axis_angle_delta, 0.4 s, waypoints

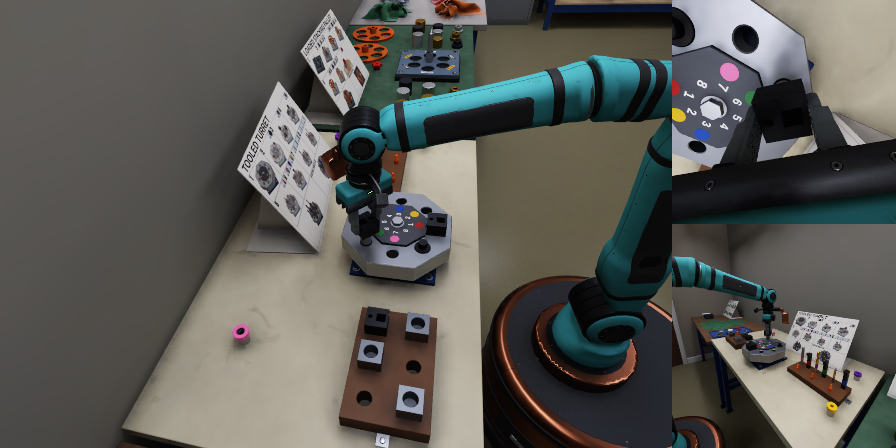R 662 67 944, 0 0 -100, 73 68 0, 44. Camera 557 710 1573, 19 -70 -69, -98 -19 -7

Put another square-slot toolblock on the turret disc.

position: 0.0 0.0 -1.0; gripper: 3.2
